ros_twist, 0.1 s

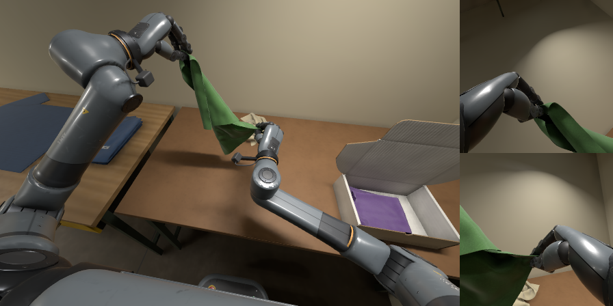R 587 -22 242, 84 33 -44, 55 -52 65, 0, tips 16 40 124, 24 53 126, 6 50 126, -13 47 121. L 582 197 477, 73 -29 -62, -58 23 -78, 0, tips 16 -38 124, 24 -51 125, 6 -51 125, -13 -47 121. Base. Head 9 49. Camera 128 12 625, 65 10 -75, 15 -99 0

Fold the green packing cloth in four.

right_twist: {linear: {x: 0.015, y: -0.123, z: 0.094}, angular: {x: -0.73, y: -0.09, z: 0.11}}
right_gripper: {position: 0.000}
right_thumb: {thumb_x: 0.000, thumb_y: 0.000, thumb_z: 0.000}
right_index: {index_x: 0.000, index_y: 0.000, index_z: 0.000}
right_middle: {middle_x: 0.000, middle_y: 0.000, middle_z: 0.000}
right_ring: {ring_x: 0.000, ring_y: 0.000, ring_z: 0.000}
left_twist: {linear: {x: 0.016, y: 0.046, z: -0.110}, angular: {x: 0.07, y: 0.12, z: 0.04}}
left_gripper: {position: 0.000}
left_thumb: {thumb_x: 0.000, thumb_y: 0.000, thumb_z: 0.000}
left_index: {index_x: 0.000, index_y: 0.000, index_z: 0.000}
left_middle: {middle_x: 0.000, middle_y: 0.000, middle_z: 0.000}
left_ring: {ring_x: 0.000, ring_y: 0.000, ring_z: 0.000}
cmd_vel: {linear: {x: 0.000, y: 0.000}, angular: {z: 0.00}}
head: {pan: 0.00, tilt: 0.00}
